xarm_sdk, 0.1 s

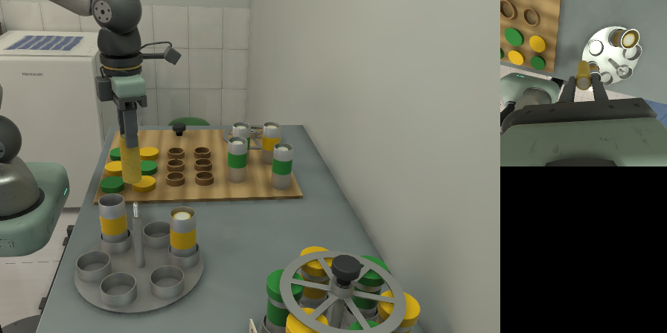R 361 -198 1068, 1 0 -100, 35 -94 0, 30. Base. Camera 466 -972 1414, 14 87 -47, 99 -13 5
arm.set_servo_cartesian([361.0, -198.5, 1067.5, 180.0, -0.4, 20.5])
arm.set_gripper_position(235)
base.move(0.0, 0.0, 0.0)

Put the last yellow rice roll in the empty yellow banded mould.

arm.set_servo_cartesian([334.5, -234.7, 1074.5, 179.8, -0.2, 20.4])
arm.set_gripper_position(228)
